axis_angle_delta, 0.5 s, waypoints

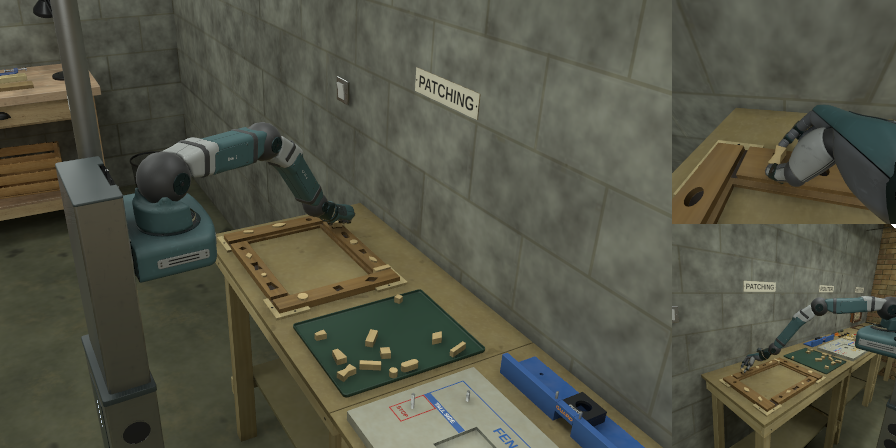R 704 400 47, 14 64 -75, 98 -21 0, 17, tips 15 24 124, 15 67 125, 7 44 69. Base. Camera -255 -1377 1073, 42 78 -46, 88 -47 0

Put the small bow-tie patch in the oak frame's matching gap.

position: 0.1 0.6 -0.8; rotation: -0.56 0.22 0.80 0.5; gripper: 0.2; thumb: 0.0 0.4 -0.1; index: 0.0 -0.3 -0.1; middle: 0.0 0.0 0.0
base: 0.0 0.0 0.0
